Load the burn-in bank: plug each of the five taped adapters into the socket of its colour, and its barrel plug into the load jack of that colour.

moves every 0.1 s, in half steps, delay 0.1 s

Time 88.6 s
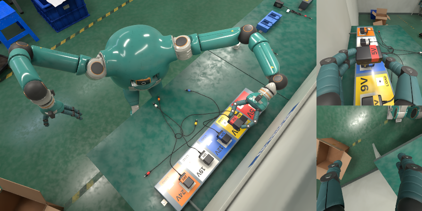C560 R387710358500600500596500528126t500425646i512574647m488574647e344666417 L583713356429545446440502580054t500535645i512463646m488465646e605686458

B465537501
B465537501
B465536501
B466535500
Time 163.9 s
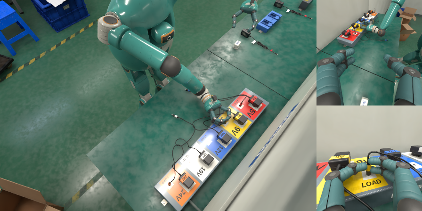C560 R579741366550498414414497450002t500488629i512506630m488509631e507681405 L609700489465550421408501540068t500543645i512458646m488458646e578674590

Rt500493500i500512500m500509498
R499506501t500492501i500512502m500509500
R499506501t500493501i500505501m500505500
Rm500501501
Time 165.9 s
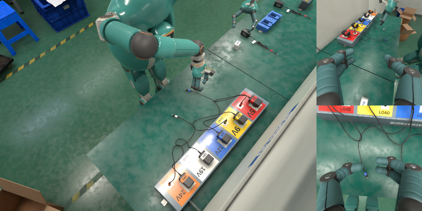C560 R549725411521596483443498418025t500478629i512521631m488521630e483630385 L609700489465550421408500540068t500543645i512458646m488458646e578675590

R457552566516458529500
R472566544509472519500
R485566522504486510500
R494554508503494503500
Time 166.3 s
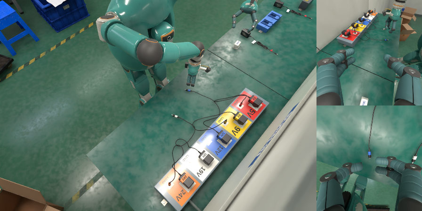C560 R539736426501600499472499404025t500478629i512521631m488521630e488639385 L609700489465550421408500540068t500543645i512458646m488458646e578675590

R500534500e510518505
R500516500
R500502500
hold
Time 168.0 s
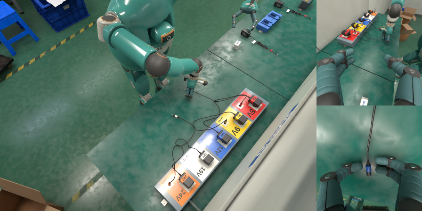C560 R540760425500600500472500404025t500478629i512521631m488521630e494656386 L609700489465550421408500540068t500543645i512458646m488458646e578674589

hold
R500502500
R500504500
R500506500
hold
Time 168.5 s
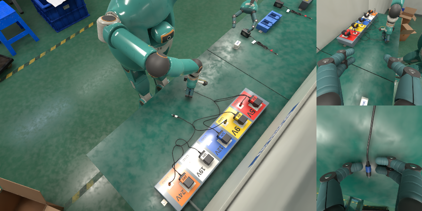C560 R540761424500600500472500404025t500478629i512520630m488520630e494656386 L609700489465550421408500540068t500543645i512458646m488458646e578674589

hold
Rm500500501
Ri500500501
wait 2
R497502503t500505501i500496501m500496501
R496500504t500505500
Ri500495500m500495500
R499504501t500503500i500495500m500495500
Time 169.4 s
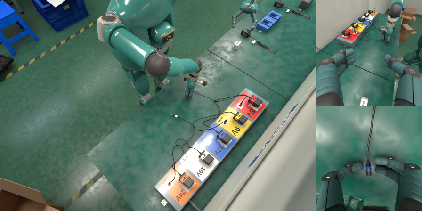C560 R539761425500600500472500404019t500482630i512518631m488518631e494656386 L609700489465550421408500540068t500543645i512458646m488458646e578675589

Rt500503500i500495500m500495500
Ri500495500m500495500
Rt500503500i500495500m500495500
Rt500503500i500495500m500495500
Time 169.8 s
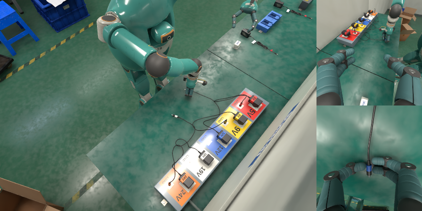C560 R539761425500600500472500404012t500484629i512513630m488513630e494656386 L609700489465550421408500540068t500543645i512458646m488458646e578674589

Rt500499500i500496500m500501500
Rt500500499i500501500m500499500
Rt500503498i500499499m500498499
Rt500505498i500497499m500496499
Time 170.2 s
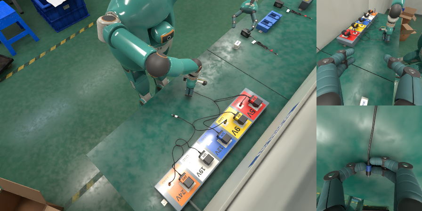C560 R539761425500600500472500404008t500485629i512509630m488511630e494656386 L609700489465550421408500540068t500543645i512458646m488458646e578674589

R500498500t500507497i500495498m500494498
R500476500t500512493i500491495m500490495
R500450500t500516489i500487492m500486492
R500428494499502499500t500516489i500487492m500486492e483442496
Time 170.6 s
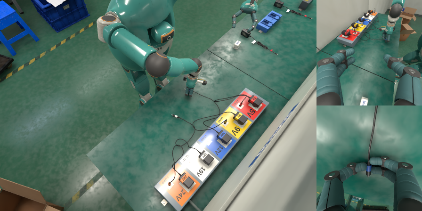C560 R539759425500600500472500404005t500487629i512509630m488510630e493655386 L609700489465550421408500540068t500543645i512458646m488458646e578675589

R501418486496502493500 Le499506501
R502416460491500478500m500486492
R501424432488500465500t500516490i500487493
R502428412485500454500
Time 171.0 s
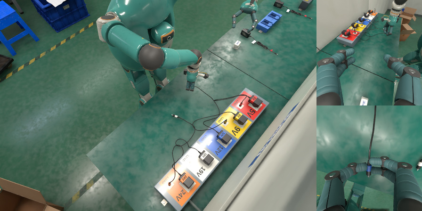C560 R540742421508600496471499404003t500488628i512508630m488509630e487641383 L609701489465550421408500540068t500543645i512458646m488458646e578675589

R501438405483498448500
R502448401480498445500
R505456395479498444500
R507468394477498442500
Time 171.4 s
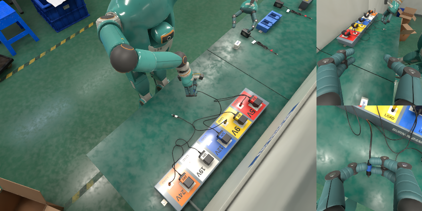C560 R541727399545588484471497404003t500488628i512508630m488510630e463634373 L609700489465550421408500540068t500543645i512458646m488458646e578675589

R508478398479496444500
R506492430485496460500e416574479
R505500461490498477500e445570487
R507502478494498484500e451584490
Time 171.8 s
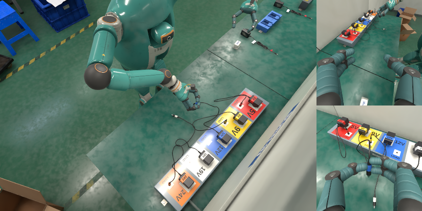C560 R543722378574562475472495404003t500488628i512508630m488510630e440648366 L609700489465550421408500540068t500543645i512458646m488458646e578675589

R504506478495498486500e445606496
R504500475494498484500e443612506
R503500473492498485500e448612514
R504502475494498484500e455610522
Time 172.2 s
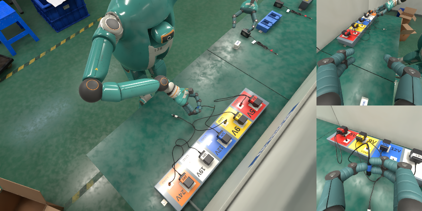C560 R544722373581553473472494404003t500488628i512508630m488510630e429669365 L609700489465550421408500540068t500543645i512458646m488458646e578675589

R504500475494500484500e460604528
R503502468493500480500e464614541
R504508453490498474500e464634559
R503514444489498470500e474630569
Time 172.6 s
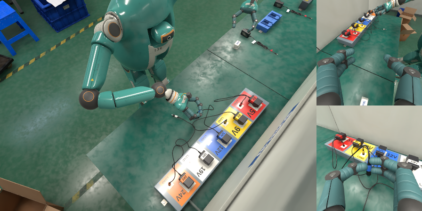C560 R545722366586542472472493404003t500489628i512508630m488510630e420692371 L609700489465550421408500540068t500543645i512458646m488458646e578675589

R502514439487500468500e487604566
R511518431488500465500e507582556
R523526418485498460500e536566543
R536528424486498464500
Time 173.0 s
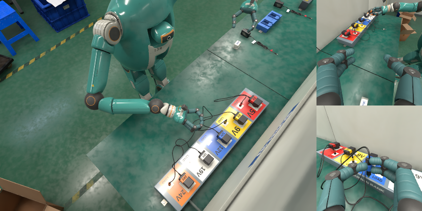C560 R545726353594519470472491405003t500489628i512508630m488510630e417715384 L609700489465550421408500540068t500543645i512458646m488458646e578675589

R551524452493498480500
R548526476e558504493
R526530490e534502496
R509528498500502500500e515504502
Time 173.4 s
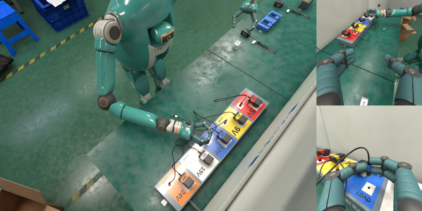C560 R555732341596500472472490405003t500489628i512508630m488510630e430720386 L609700489465550421408500540068t500543645i512458646m488458646e578675589

hold
hold
hold
hold
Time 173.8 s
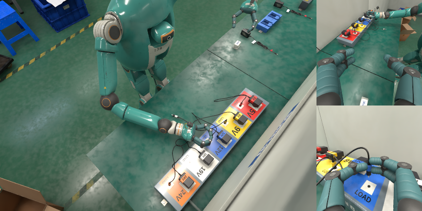C560 R556736341596501471471490405003t500489628i512508630m488510630e432721386 L609700489465550421408500540068t500543645i512458646m488458646e578675589

R500500500
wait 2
R494508500503500500500t500519486i500483489m500482489
R489516499504500499500t500520485m500481488
R486518499504500499500i500482488
R489516499
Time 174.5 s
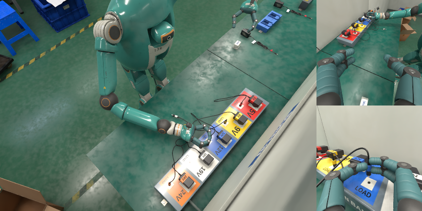C560 R554738341596501471471492405003t500489629i512507630m488509630e431721387 L609700489465550421408500540068t500543645i512458646m488458646e578675589

R494516500t500521484m500481488e499496496
R500514497
R504510496
R507508499
